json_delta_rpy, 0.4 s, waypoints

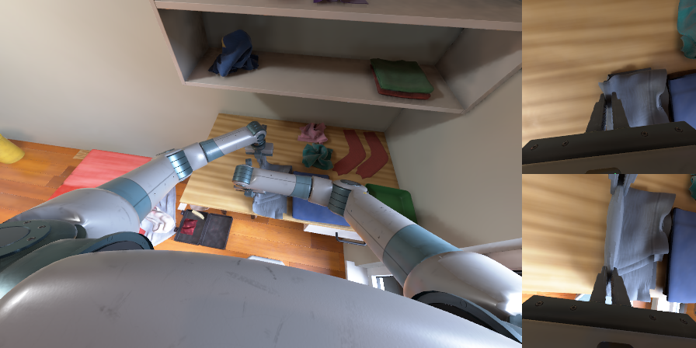R 479 98 867, 21 -11 -97, -2 -99 11, 10. L 661 99 868, 10 -10 -99, -1 -99 10, 12. Base. Head 10 58. Camera 124 14 1642, 52 9 -85, 17 -98 0

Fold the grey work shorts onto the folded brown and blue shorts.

{"right": {"position": {"x": 0.8, "y": -45.8, "z": 45.9}, "rotation": {"roll": 1.4, "pitch": -2.9, "yaw": 2.4}, "grip": 0.04}, "left": {"position": {"x": 0.6, "y": -42.9, "z": 45.9}, "rotation": {"roll": 1.3, "pitch": -3.1, "yaw": 2.6}, "grip": 0.05}, "base": {"forward": 0.1, "left": 0.1, "turn_left": 0.0}}
